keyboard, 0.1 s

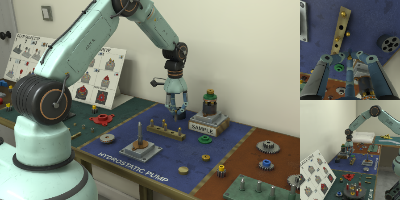R 87 565 1255, 1 100 1, 73 -1 69, 7, tips 0 -13 146, 9 6 146, -10 6 146. Base. Camera 657, -1 38 93, 100 3 0

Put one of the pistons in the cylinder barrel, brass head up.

> d6 r5 w22 x7
